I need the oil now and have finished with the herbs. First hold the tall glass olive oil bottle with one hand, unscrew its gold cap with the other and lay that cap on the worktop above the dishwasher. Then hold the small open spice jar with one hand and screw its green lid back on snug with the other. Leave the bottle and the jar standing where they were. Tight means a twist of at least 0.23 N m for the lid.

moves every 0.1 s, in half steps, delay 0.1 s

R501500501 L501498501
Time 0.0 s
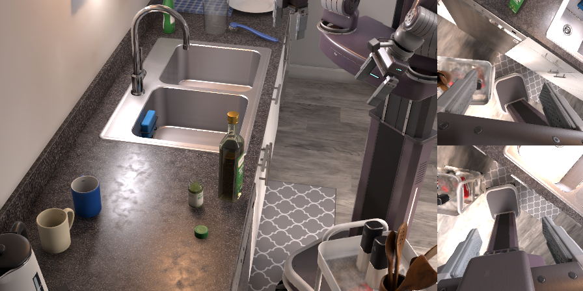C535 R554696686501600501441500581094e595605730 L600704613458590509483482597094e651606652

R496504493496498504500 L494498500493516501500
R486510477490494510500 L484500501482542501496
R477518461484488515500 L476500501470566501500
R469524450480486519500 L470500501463582502497
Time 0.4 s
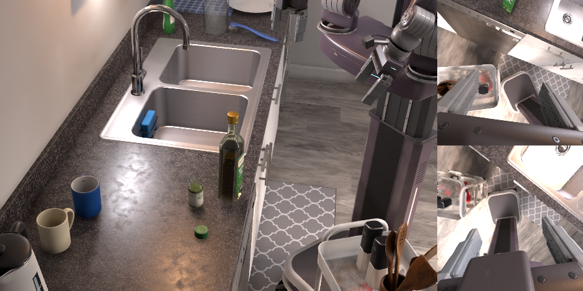C535 R552697682496600496438501579094e594605729 L598704613459591510504491600090e650606651

R465528443475484523500 L466500499459590503500
R465528440472484526500 L466500499459592503500
R466526441472486526500 L467498501460592505500
R466524441474486528500 L466498502460594505495
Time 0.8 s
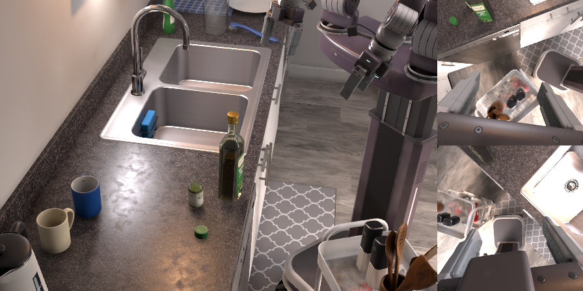C535 R544704670481595477429503570094e591606725 L590705613464593508566520572087e647607649

R465524440474486528500 L465500501462594503500
R466524438474486528500 L465500498460594502500
R466524441472486529500 L465498498460592505500
R467524443474488530500 L465498501460594505495
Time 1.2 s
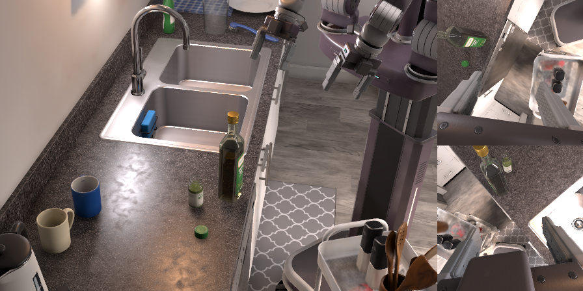C535 R535711655464582455421499561094e584610715 L581705612466594505594534493082e642608646

R469522441474490528500 L466500502460594502500
R469522441472490526500 L466498499460592502497
R469524441471488525500 L463498499460592502500
R469524441470488523500 L463498499462592500500
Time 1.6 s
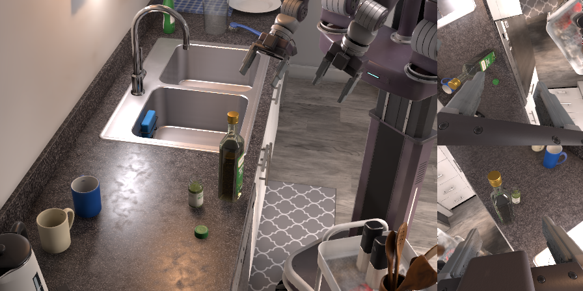C535 R528716641454563437417495555094e574619703 L573705612466594500562522425074e637609645

R470522440468488519500 L463498499460592499500
R472522441466488516500 L465498501459594500495
R474520447469488513500 L465498501460594499500
R479518454471490511500 L463498499459592498497
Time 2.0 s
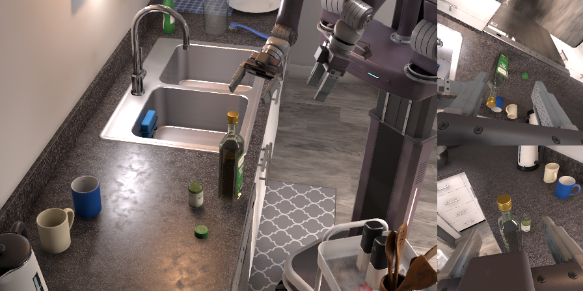C535 R522721629454544423413496550094e565629694 L566705612466594496506498400069e634611644

R483514464476492506500 L462498500458592496500
R488510476482494504500 L465498501458590496500
R495504486487496504500 L465496501458590496500
L462496500456592497495
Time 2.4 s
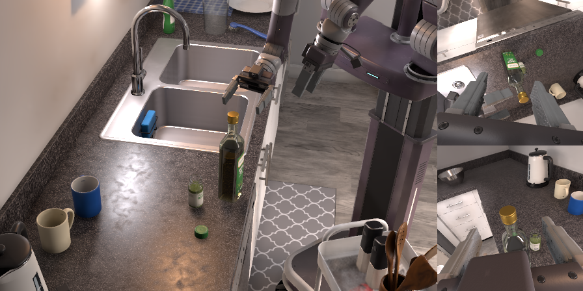C535 R518724622456529415411500545094e558641688 L557705611464593491440470426066e629612644

R501500501 L463498499456590495500
L463498499455590493497
L462498500454590492500
L460496499452590493497
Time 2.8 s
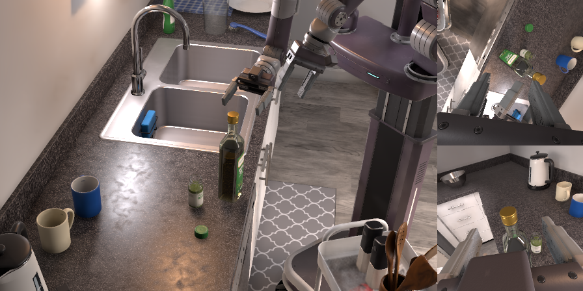C535 R518724621457527414411500545094e557643687 L547705611460590486408460503058e624615643

L460496499454588492500
L463498499454582492500
L470498501459572492500
L477498502469554494500
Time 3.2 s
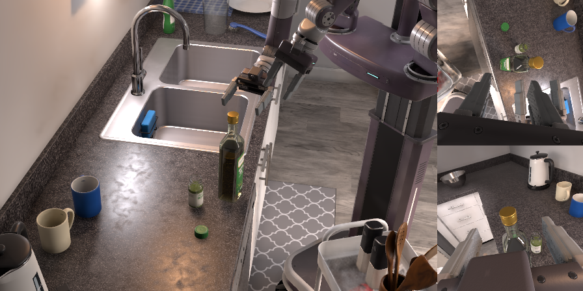C535 R518724621457527414411500545094e557643687 L540705610456588482425475562055e620617643

L487496501482532498500
L496498501492514500500
hold
hold
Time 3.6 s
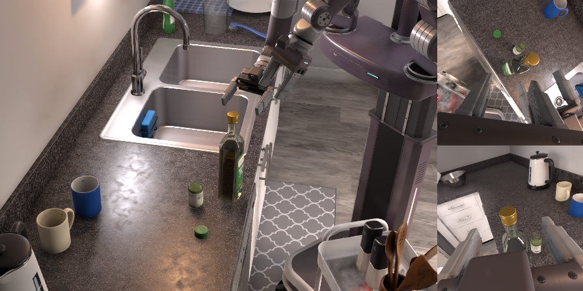C535 R518724621457527414411500545094e557643687 L537705610454587481440485578055e618618643

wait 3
R504496502 L506496503
hold
hold
R503498503
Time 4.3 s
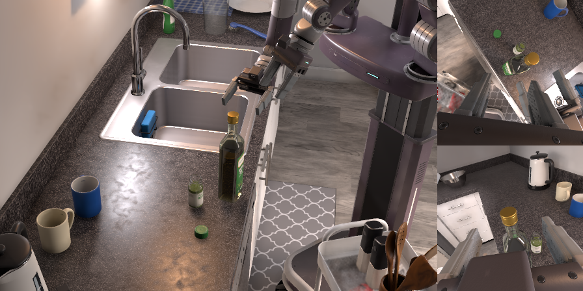C535 R518724621457527414411500545094e557643687 L537704610454587481440485578055e619618643

hold
R500504500
R497526491
R493552484
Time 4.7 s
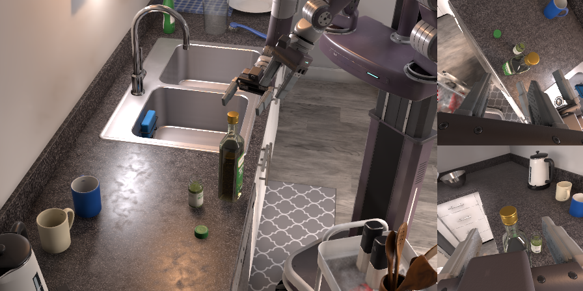C535 R518725621457527414411500545094e557643687 L537704610454587481440485578055e619618643

R489576477
R488592473
R488600470
R487598471
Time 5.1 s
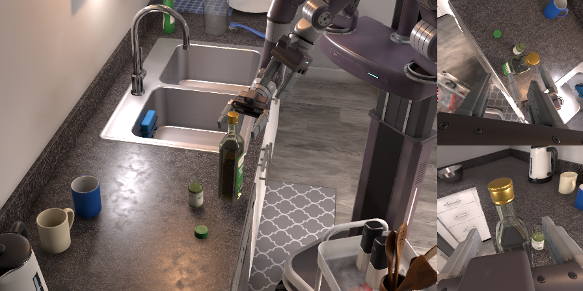C535 R515743615457527414411500545094e553659680 L537704610454587481440485578055e619618643

R487592471
R488580473
R491560476
R493540484
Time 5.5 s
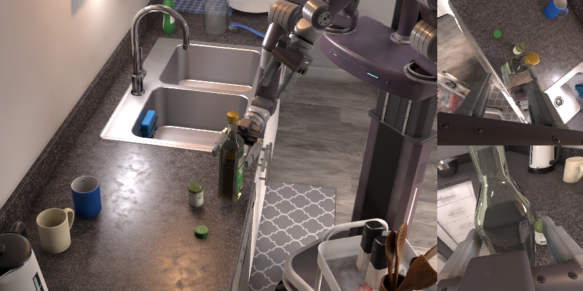C535 R512764607457527414411500545094e551683675 L537704610454587481440485578055e619618643

R496518493
hold
hold
R503498503501500499460
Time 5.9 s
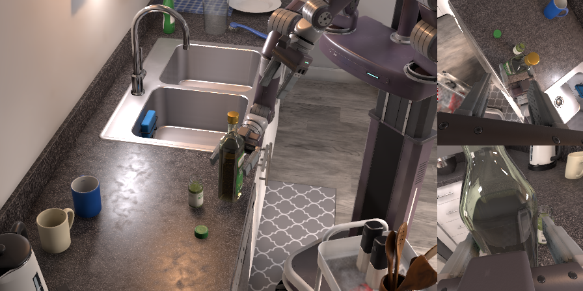C535 R511766606457527414411500545094e551686675 L537704610454587481440485578055e619618643

R501500501501500499460
R501498501500500500460
R501498501500500500460
R503498500500500500490
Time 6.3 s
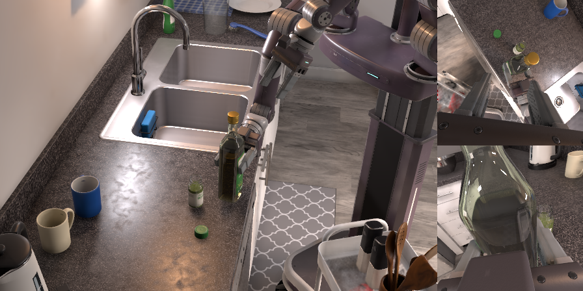C535 R511766606457528414411500545066e551685675 L537704610454587481440485578055e619618643

R503498500499500501490
R503498500500500500490
hold
hold
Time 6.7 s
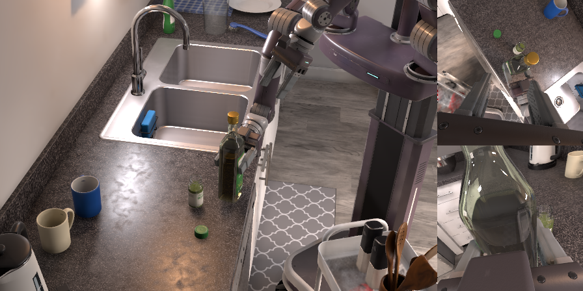C535 R511766606457528414411500545066e551685675 L537704610454587481440485578055e619618643

hold
hold
R501484501
R501468501
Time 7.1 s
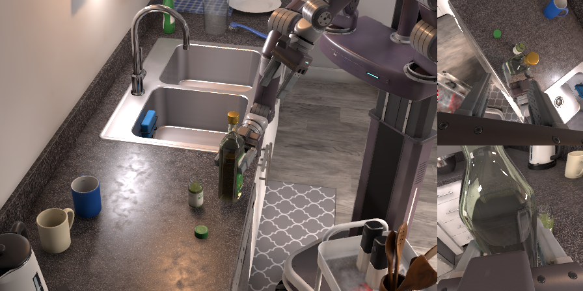C535 R511766606457528414411500545066e551685674 L537704610454587481440485578055e619618643

R499444499
R500434500
R501450501
hold
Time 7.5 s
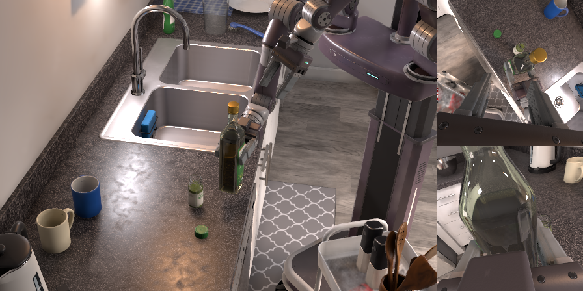C535 R511756607457529415411500545066e551675675 L537704610454587481440485578055e619617643

hold
hold
hold
hold
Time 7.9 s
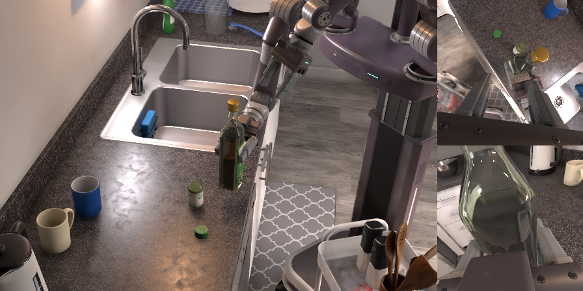C535 R511756606457529414411500545066e551675675 L537705610454587481440485578055e619618643

R504492502499500501500
R504492502
R501492501
hold
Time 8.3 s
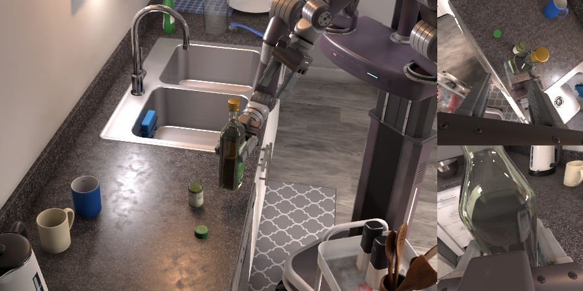C535 R511756606457528414411500545066e551675675 L537704610454587481440485578055e619617643

hold
hold
R507496510498486507500 L492508521503504492500
R514500517498470516500 L482518539507508485500
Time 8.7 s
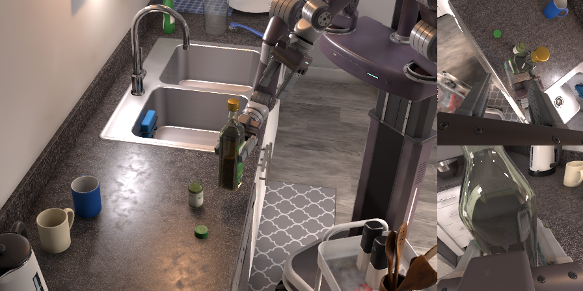C535 R511755607460527413409498541066e550675676 L537705612456588483440485579055e618618643

R516504526499458523500 L473526553508512479500
R515504530499452525500 L470528556506514478500
R516504532499452525500 L478522546506512480500
R516504529499456525500 L486514532505508487500
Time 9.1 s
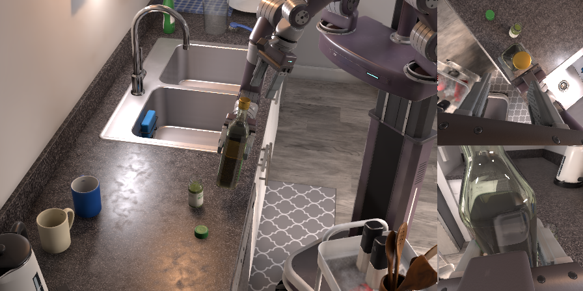C535 R514757611483522404402484513066e543679682 L531711621468594490445490583055e610622644

R516502523500464520500 L497506517503504494500
R514500517501474513500
R511498509500486508500
hold
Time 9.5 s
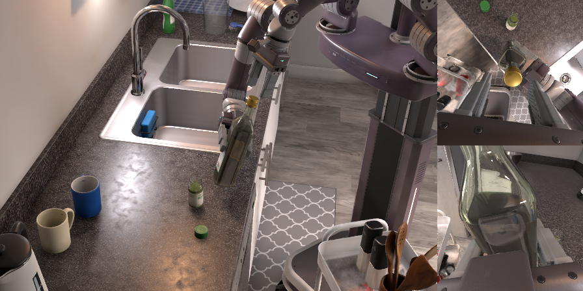C535 R516759615504522403405471489066e537683689 L530712624472596492447491584055e606625644

hold
R501494501 L501498501
L501502504
L498520507
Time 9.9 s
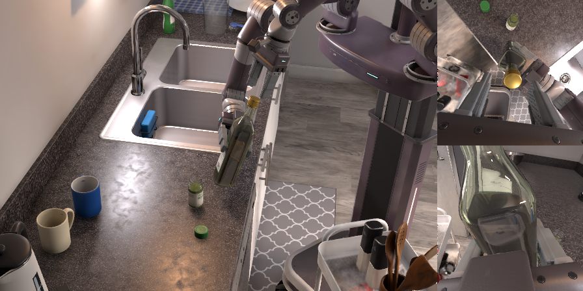C535 R516759615504522403405471489066e537683689 L529712624472596492447491584055e606625644

L496540510
L491544508
L493536504
L499520501
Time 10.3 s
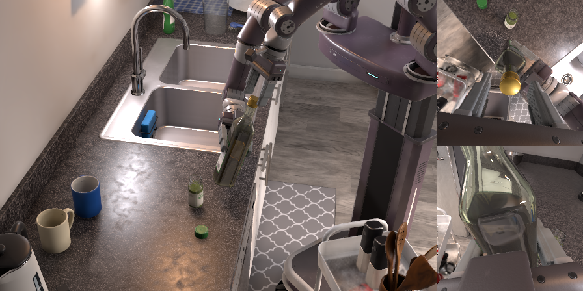C535 R516759615504522403405471489066e537683689 L527721626472596492447491584055e601630644

L501504501
hold
L504496502499500501460
L504498502500500500460
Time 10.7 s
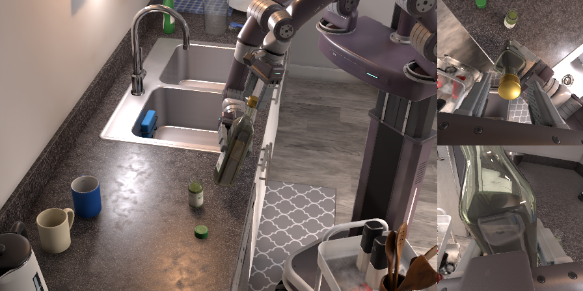C535 R516759615504522402405471489066e537683689 L527722626472596492447491584055e601630644

L504498502500500500460
L503498500500500500490
L503498500500500500490
L504498502500500500490
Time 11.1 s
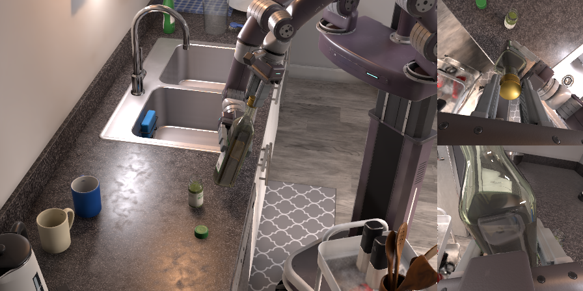C535 R516759615504522403405471489066e537683689 L527722626472596492447491584032e601630644

hold
hold
hold
hold
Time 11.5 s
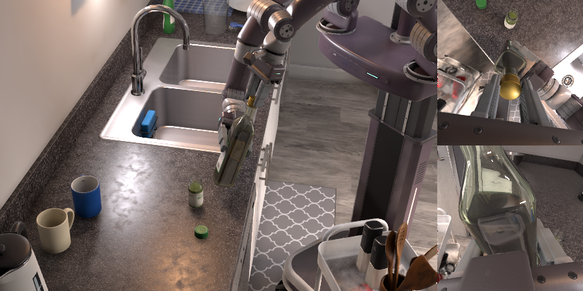C535 R516759615504522402405471489066e537683689 L527722626472596492447491584032e601630644

hold
L503498500507478502500
L504498502513454505500
L504498502521428508500
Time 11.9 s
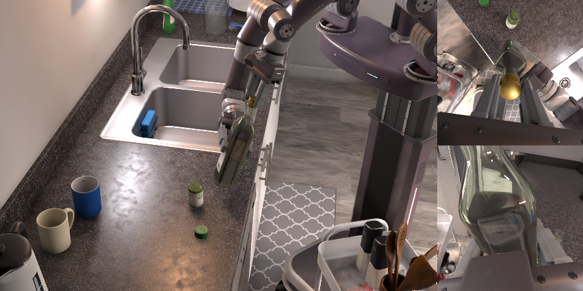C535 R517759615506522403405471488066e536683689 L527722626472596492438488578032e601630644

R501494501499506501500 L504498502527410508500
L503496500530402508500
L504498502528402509500
L504498502528402509500
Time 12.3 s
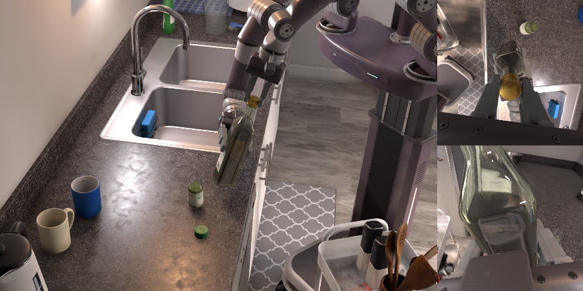C535 R516759615503522402405471490066e537683689 L527722625472596492406474520032e601630644

L503498503528404509500
L503496503530404508500
L504498502530402508500
L504498502528402509500
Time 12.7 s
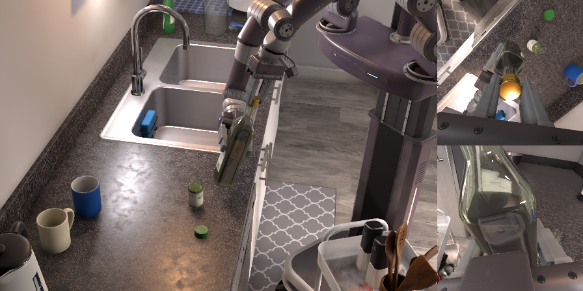C535 R516759616503521402405471490066e537683689 L527722626472596492421472446032e601630644

L504498502528404509500
L504496502528404509500
L503496500528404509500
L501496501528402509500
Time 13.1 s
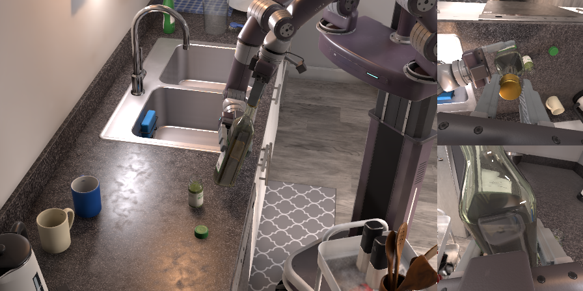C535 R516759615503522402405471490066e537683689 L527722626472596492490488401032e601630644

L501498501529402511500
L504498502529402511500
L504496502528404509500
L504496502528404509500
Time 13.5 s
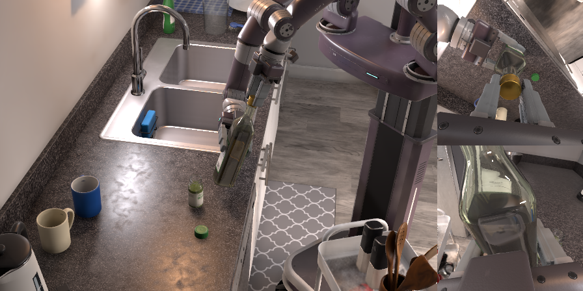C535 R516759615503522402405471490066e537683689 L527722626472596492559510420032e601630644

L503496500529402511500
L503496500528402509500
L501496501528404509500
L503498503528404509500
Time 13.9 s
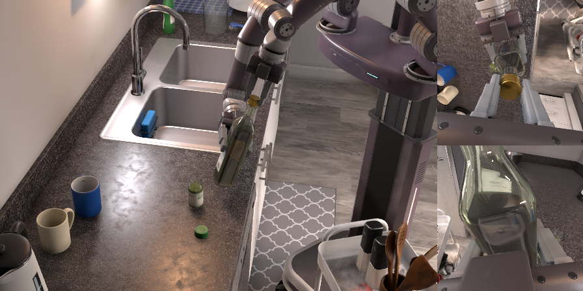C535 R516759615503522402405471490066e537683689 L527722626472596492595526484032e601630644

L504496502528402509500
L504496502528402509500
L504496502528404509500
L504496502528404509500
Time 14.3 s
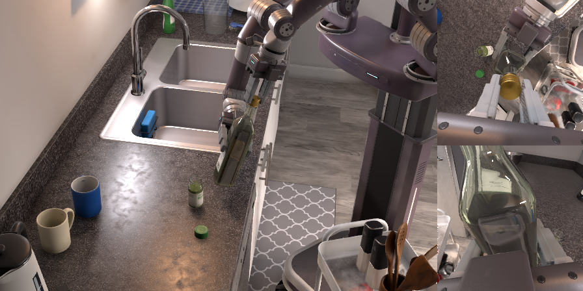C535 R516759615503522402405471490066e537683689 L527721626472596492582528550032e601630644

L504498502528404509500
L503498500528402509500
L504496502525408509500
L504494502515444505500
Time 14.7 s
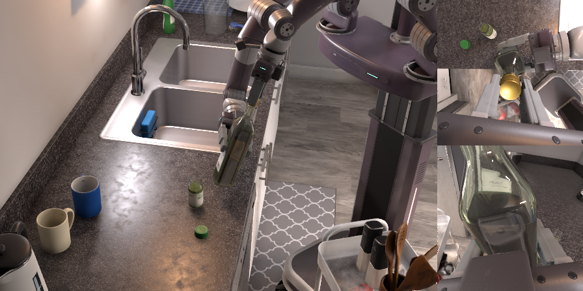C535 R516759615503522402405471490066e537683689 L527721626472596492525515596032e602630644

L506490503
L506492503501498501500
L504496502
L503498500500500500500
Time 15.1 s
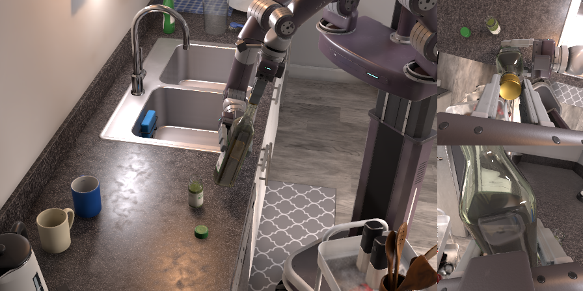C535 R516759615503522402405471490066e537683689 L528720626472596492509511599032e602629645

hold
L504496502
L508486503
R504494502500498500500 L511474503
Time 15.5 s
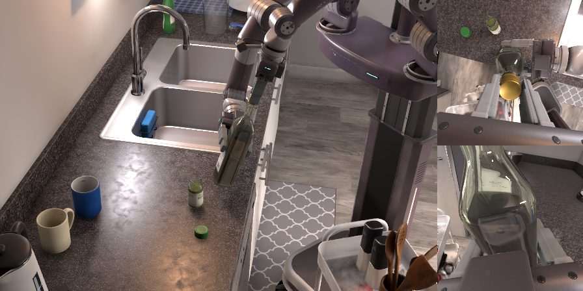C535 R516759615503522402405471490066e537683689 L528720626472596492509511599032e602629644

L515462505
R498494504500502500500 L517458506
R476494518499514496500 L511470503
R448494533497526491500
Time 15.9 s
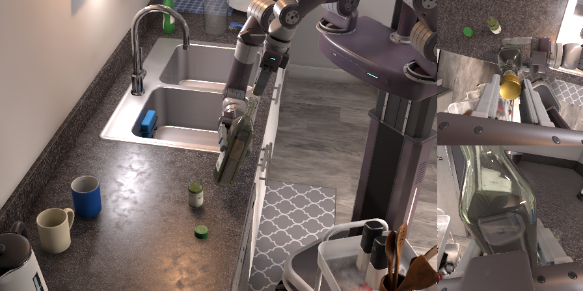C535 R514758617500522402404472494066e536683690 L530712626472596492509511599032e607625646

R425496546499538487500 L501498501
R409496556499546484500 L500504503
R404494561498548486500 L490526501499502501500
R405494563498548486500 L477552502497504506500
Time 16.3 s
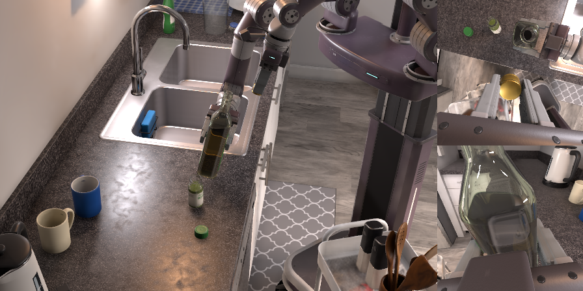C535 R498759626476522406404482521066e534682694 L529713627472596492509511599032e606625646

R405496563496550484500 L465578501497504508500
R405494563496550484500 L456594500497506508500
R409494561496546484500 L452604502497506508500
R418496559496542487500 L452604502498506510500
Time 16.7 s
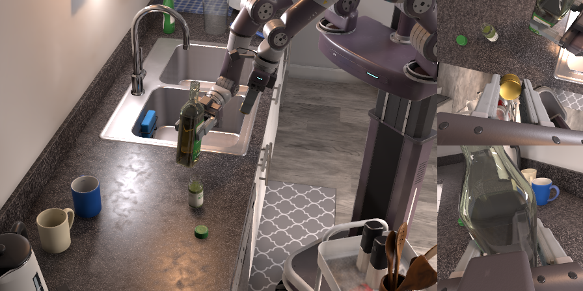C535 R477759640446525420416493554066e531680699 L521731627468594491513513598032e597635644

R441510545496532490500 L453604503497506511500
R464522529497522494500 L455602502496506510500
R486528514 L455602502496506510500
R498524504500504500500 L453602500497506511500
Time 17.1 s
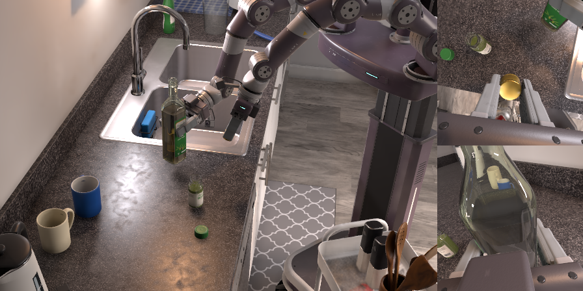C535 R464763649432528432429500570066e530683701 L509754627463592491516516597032e585654643

R504512502 L455604502497506511500e465612495
R506500500 L456602500497506511500e469616499
L462598500498506510500
L472592502498504507500
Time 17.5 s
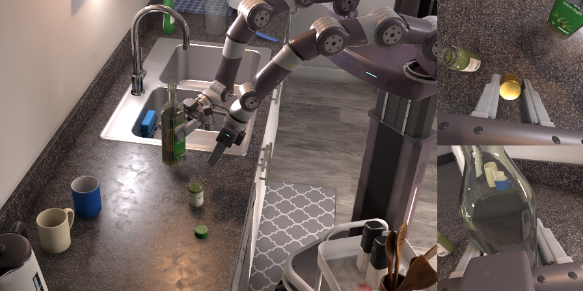C535 R464766649432528433430500571066e530687701 L498780627456590491520519596032e577685642

L484574501
L499552501498502504500
L504524502
L506506500
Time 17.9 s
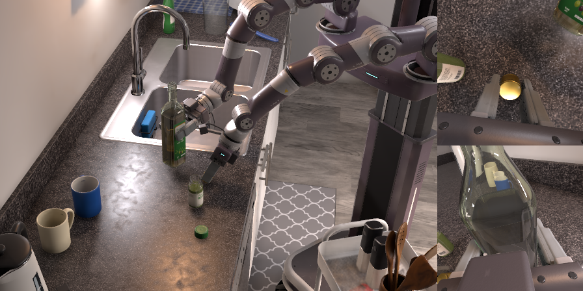C535 R464766649432528432430500571066e530687701 L495792628454588491521520596032e578701643

hold
hold
hold
hold
